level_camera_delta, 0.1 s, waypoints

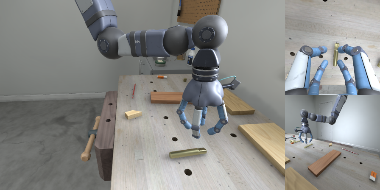R 169 284 342, 10 99 -4, -50 1 -86, 45, tips 0 -31 147, 30 0 146, 0 30 146, -30 0 147. Base. Camera 366, 1 47 88, 100 -2 0

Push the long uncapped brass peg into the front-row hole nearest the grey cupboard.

R490522480505501510505t500498500i503500500m500503500r497500500 B500500500
